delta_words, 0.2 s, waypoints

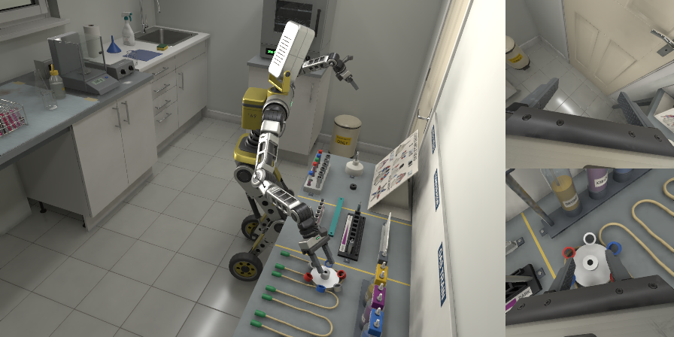R 322 1032 968, 47 75 -47, -71 0 -70, 56. L 639 793 2187, 69 71 13, 19 0 -98, 110. Base. Camera 1886, 3 55 84, 100 -6 0

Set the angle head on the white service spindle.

R right 3 down 7 away 1 close 4 L right 0 B500500500
